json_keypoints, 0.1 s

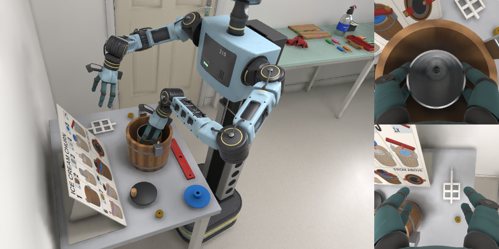R 520 -200 230, 36 3 -93, -10 -99 -7, 101, tips 19 -59 131, 19 59 131, -19 59 131, -19 -59 131. L 400 -2 138, 28 -23 -93, -65 -76 0, 84, tips 19 49 131, 19 -51 131, -19 -53 131, -19 51 131. Base. Camera 797 737 952, -47 -59 -66, -84 53 12
{"right": {"points": [476.8, -203.8, 342.2, 526.0, -140.1, 234.6, 514.2, -260.3, 226.1], "thumb": [18.6, -58.6, 131.0], "index": [18.6, 58.7, 131.1], "middle": [-18.6, 58.7, 131.1], "ring": [-18.6, -58.7, 131.1]}, "left": {"points": [366.8, 25.1, 250.4, 366.2, -42.1, 138.2, 433.5, 37.6, 138.6], "thumb": [19.4, 49.4, 130.8], "index": [18.6, -51.1, 131.2], "middle": [-18.6, -53.1, 130.9], "ring": [-18.6, 51.3, 131.3]}, "base": [0.0, 0.0, 0.000]}

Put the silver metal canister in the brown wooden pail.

{"right": {"points": [479.0, -207.2, 336.3, 526.0, -143.3, 227.8, 514.0, -263.5, 219.4], "thumb": [18.6, -58.6, 130.7], "index": [18.6, 58.7, 130.6], "middle": [-18.6, 58.7, 130.6], "ring": [-18.6, -58.8, 130.6]}, "left": {"points": [366.4, 26.0, 248.6, 370.7, -35.8, 136.5, 428.4, 32.6, 136.7], "thumb": [19.4, 50.3, 130.8], "index": [18.6, -50.1, 131.2], "middle": [-18.6, -54.1, 130.9], "ring": [-18.6, 51.3, 132.3]}, "base": [-0.1, -0.1, 0.000]}
